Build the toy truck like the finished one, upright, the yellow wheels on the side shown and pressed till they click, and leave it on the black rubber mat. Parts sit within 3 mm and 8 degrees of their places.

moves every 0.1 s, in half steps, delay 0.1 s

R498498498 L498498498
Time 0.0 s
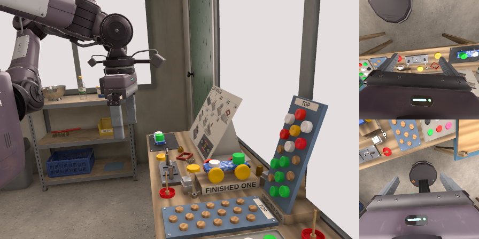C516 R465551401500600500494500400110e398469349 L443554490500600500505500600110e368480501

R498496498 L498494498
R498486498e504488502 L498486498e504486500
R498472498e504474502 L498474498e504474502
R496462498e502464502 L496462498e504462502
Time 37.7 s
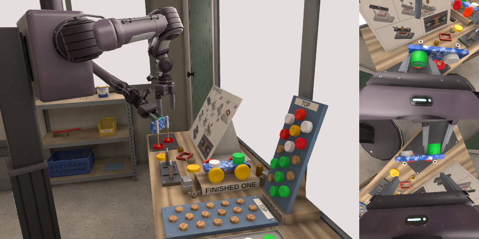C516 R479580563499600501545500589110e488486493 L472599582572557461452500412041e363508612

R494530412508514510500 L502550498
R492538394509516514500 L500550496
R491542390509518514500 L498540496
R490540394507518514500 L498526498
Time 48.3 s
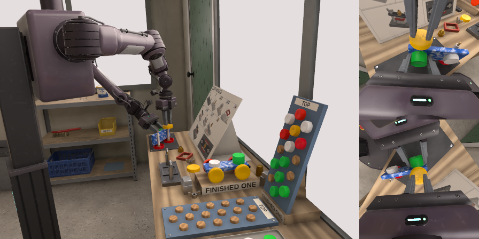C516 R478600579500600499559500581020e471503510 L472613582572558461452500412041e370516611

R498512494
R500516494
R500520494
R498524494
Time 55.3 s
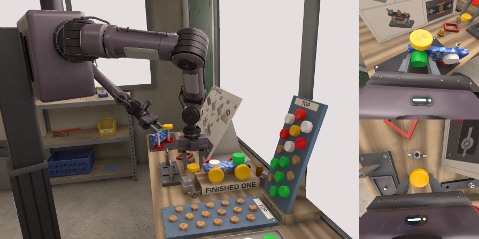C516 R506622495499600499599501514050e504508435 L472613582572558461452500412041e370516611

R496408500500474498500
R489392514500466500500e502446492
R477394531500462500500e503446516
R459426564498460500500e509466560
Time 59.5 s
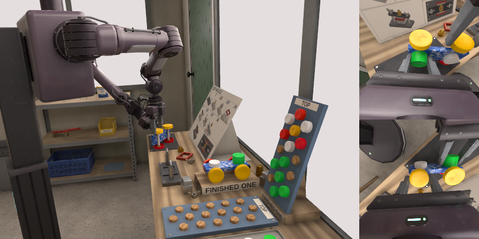C516 R467603558501600499544500590050e487501495 L472613582572558461452500412041e370516611

hold
hold
R500496498
R500486496500500502500
R500478496
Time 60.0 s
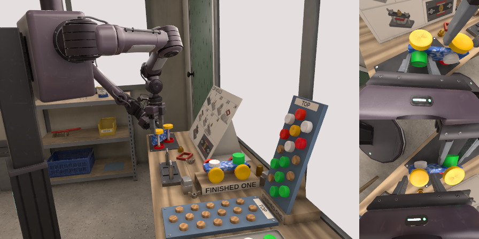C516 R467602558501600499544500590060e487500495 L472613582572558461452500412041e370516611

R502480496
R500488496
hold
hold
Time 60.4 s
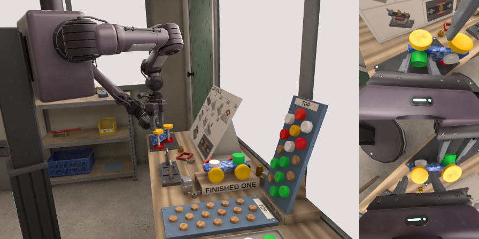C516 R467599558500600499544501590060e488499494 L472613582572558461452500412041e370516611

R500498498500500500460
hold
hold
hold
hold
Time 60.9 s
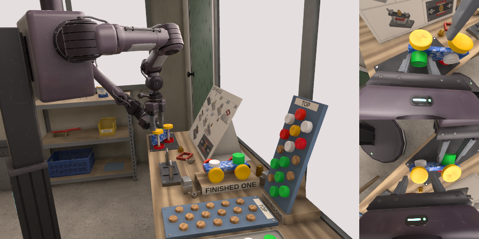C516 R467599558500600499544501590052e488499495 L472613582572558461452500412041e370516611

hold
hold
hold
R500500496
R500506496
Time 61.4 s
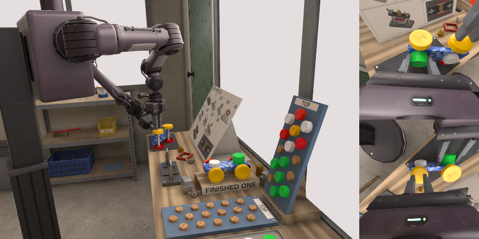C516 R467599558500600499544501590020e488499495 L472613582572558461452500412041e370516611

R498510496
R498512498
R500512498
R500514496
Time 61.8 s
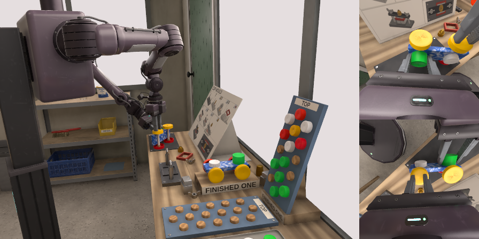C516 R467600558500600499544501590020e488500495 L472613582572558461452500412041e370516611

R500518496
R500520496
R500522496
R500526496
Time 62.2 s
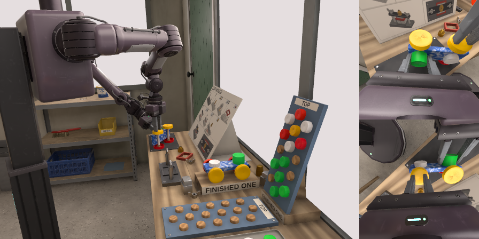C516 R467601558500600500545500590020e487500495 L472613582572558462453500412041e370516611

R500528496
R500530496
R500532496
hold
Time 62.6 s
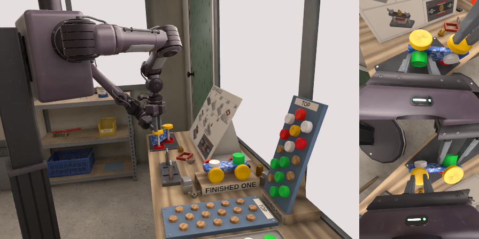C516 R467601558500600500544500590020e487500495 L472613582572558462453500412041e370516611

hold
R500502496
R500472490500500500540e510478490 Le500498500
R498452464502500500540e525466469 Le502496500
R497448430502500500540e542464444
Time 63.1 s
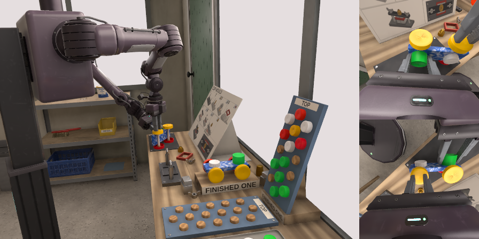C516 R467599558500600499544501590020e488499495 L472614582572557461452499412041e370516611

R496466398500500500540
R497480380500500500538
R497488376
R497488378 L500496500
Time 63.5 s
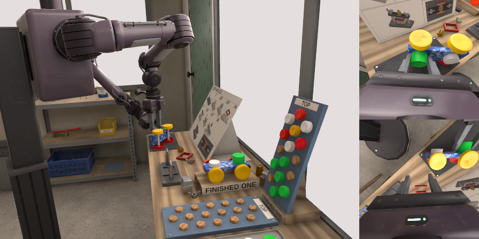C516 R467592542500600500544500590047e498493478 L472613582572558461452500412041e370516611

R497490386e524486413 L500482500
R496490398 L498466498498498500500
R495492426 L498456494488490508500
R496496454 L500452490477478517500
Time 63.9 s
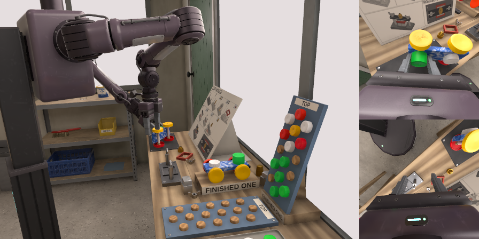C516 R466589514500600500545500590064e504491458 L472610582572558461453499412041e369514611

R499500478 L502464490465462525500
L502480492453448532500
R500500498 L498490492449442534500
L498492492449440532500
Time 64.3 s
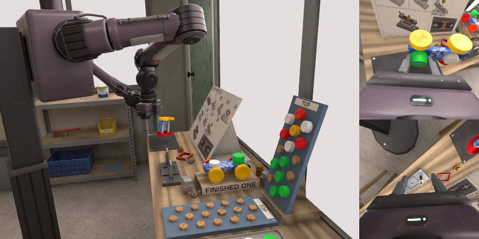C516 R466589508500600500544500590064e505490453 L472602580571561466481469407041e364511612

L500492490449440530500
L499492488449440528500
L499494488451438528500
L500494490451436526500e508504500
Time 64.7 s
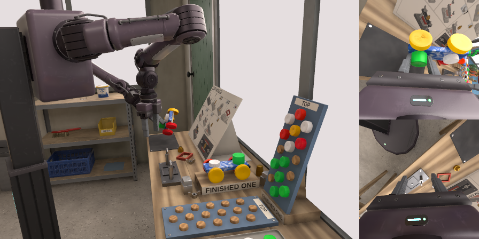C516 R466589508500600500544500590064e505490453 L472601578570567473532438429041e362513611

L499494488451436524500
L500494490451434522500
L499496488451434520500
L499496488453434518500
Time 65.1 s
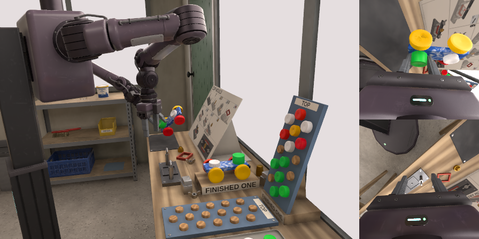C516 R466589508500600500544500590064e505491453 L472600577567572482569430480041e362514611

L499496488453432518500
L499498488453430516500
L499498486455430514500e516512497
L497498486456430512500
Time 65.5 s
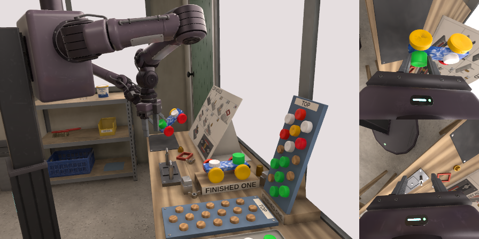C516 R466589508500600500544500590064e505491453 L473600575564576490572444542041e363518610

L499498488456430510500
L499500488456428510500
L500502490458426508500
L498504490460428506500
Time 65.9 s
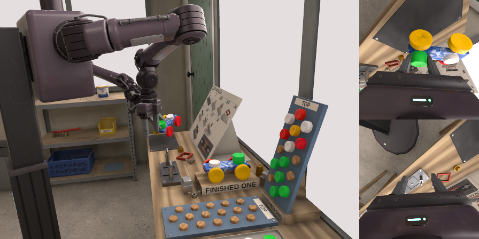C516 R466589508500600500544500590064e505491453 L472600572561579498539472588041e366522609

L498506492464436504500e516520491
L498510494472448501500
L498528494486470501500
L498542492
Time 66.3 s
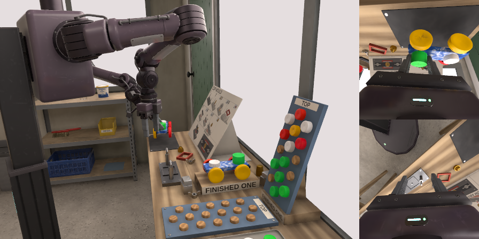C516 R466589508500600500544500590064e505491453 L472602571557582505493498600041e368527607

L500536496
L500522496500500498500
hold
L498500498
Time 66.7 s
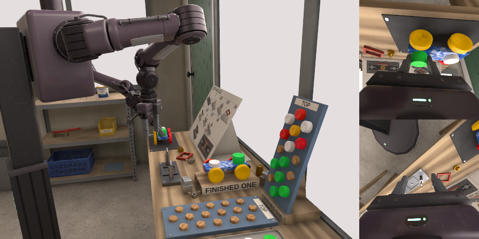C516 R466589508500600500544500590064e505491453 L473609570557582506489500599041e369530606

hold
hold
hold
hold
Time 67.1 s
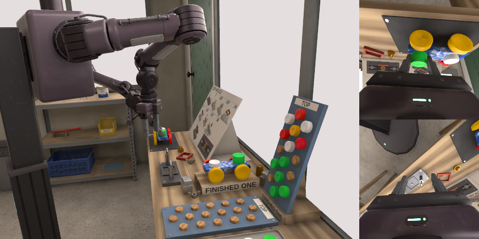C516 R466589508500600500544500590064e505491453 L472610570557582506489500599041e369530605

L498500500
hold
hold
hold
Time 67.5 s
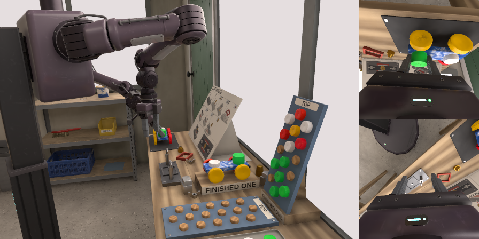C516 R466589508500600500544500590064e505491453 L472610570557582506489500599041e369530606

L498500498498500500521
hold
hold
hold
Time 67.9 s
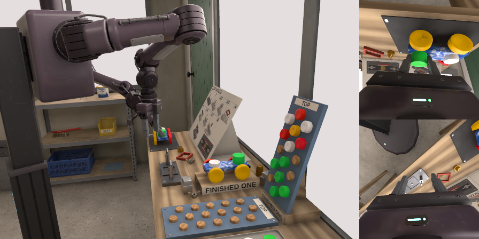C516 R466589508500600500544500590064e505491453 L472610570557582506489500599041e369530606

hold
hold
hold
hold
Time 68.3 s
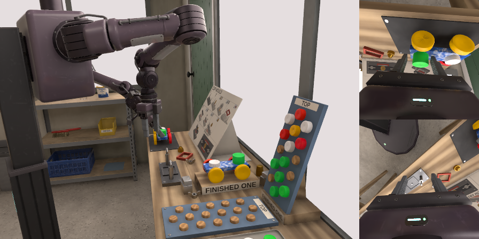C516 R466589508500600500544500590064e505491453 L472610570557582506489501599062e369530606

L496492498
L488482499
L476462497
L458438494
L454420492e469458515
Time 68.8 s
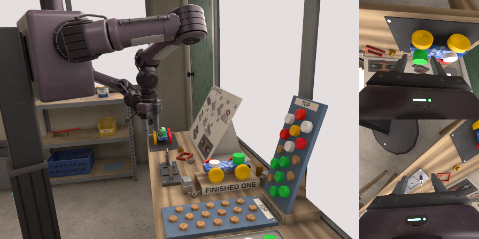C516 R466589508500600500544500590064e505491453 L470606570557582506489501599062e366528607

L462412496
L476424497
L488448497
L496470498
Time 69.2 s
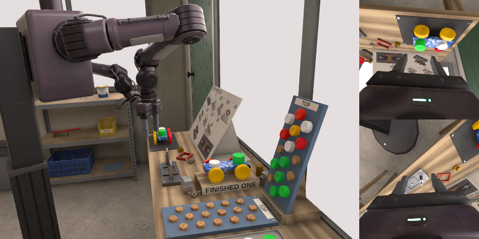C516 R466589508500600500544500590064e505491453 L461589569558582506489501599062e359520609

L498488498
hold
hold
hold
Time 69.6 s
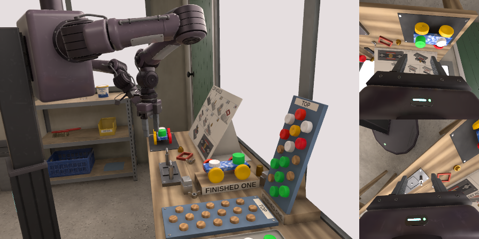C516 R466589508500600500544500590064e505491453 L461585569557582506489501599062e359519610

hold
hold
hold
hold
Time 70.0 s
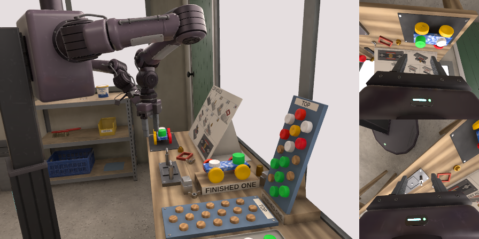C516 R466589508500600500544500590064e505491453 L461585569557582506489501599062e359519610

hold
hold
hold
hold
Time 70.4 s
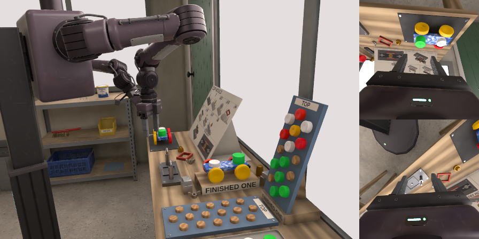C516 R466589508500600500544500590064e505491453 L461585569557582506489501599062e359519610

done
